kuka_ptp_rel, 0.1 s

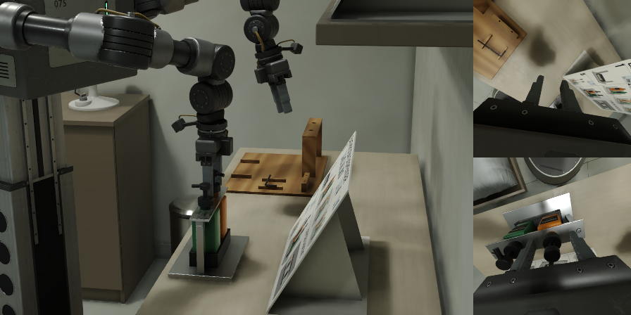R joints 87 -10 -106 80 -74 0 157, 463 59 162, -1 0 -100, -40 92 0, 67. L joints 112 54 -119 132 -73 -14 40, 456 360 283, 28 7 -96, 80 -58 19, 34. Torso joints 858. Camera 1508 -1240 733, -58 76 -29, 80 60 -1

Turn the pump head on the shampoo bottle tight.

R: PTP_REL {A1 0.75, A2 -0.29, A3 -1.29, A4 0.32, A5 1.13, A6 0.77, A7 -9.28}
